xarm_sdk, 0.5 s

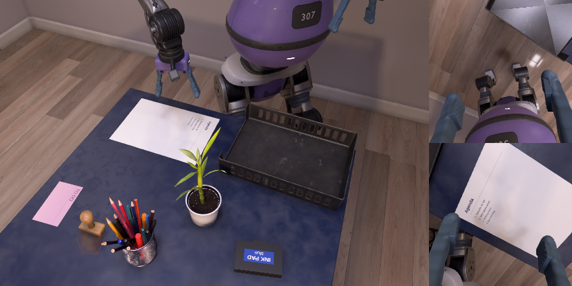R 302 -519 153, 5 3 -100, -49 -87 -6, 100. L 439 -72 348, 0 0 -100, 0 -100 0, 100. Camera 1072 -725 807, -62 26 -74, 39 92 0
right.set_servo_cartesian([301.9, -519.1, 153.3, -176.8, -1.6, -29.4])
right.set_gripper_position(850)
left.set_servo_cartesian([439.3, -71.6, 347.7, 179.9, -0.2, 0.1])
left.set_gripper_position(850)

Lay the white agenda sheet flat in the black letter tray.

right.set_servo_cartesian([283.1, -561.1, 73.6, -179.3, -0.2, -42.3])
left.set_servo_cartesian([439.3, -71.7, 347.4, 180.0, -0.1, 0.0])
